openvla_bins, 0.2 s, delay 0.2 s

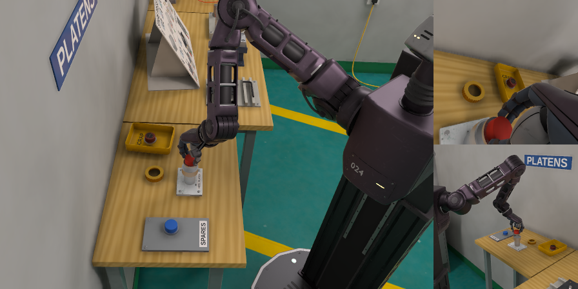R -72 37 1098, -6 72 69, -67 -54 51, 27, tips 13 19 104, 20 58 105, 5 59 105, -8 35 48, -18 34 44. Base. Camera 1758, 6 -71 -70

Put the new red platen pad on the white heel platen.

128 129 128 128 130 128 40 128 129 128 128 128 128 128 128 128 128 129 129 128 127 129 128 128 128
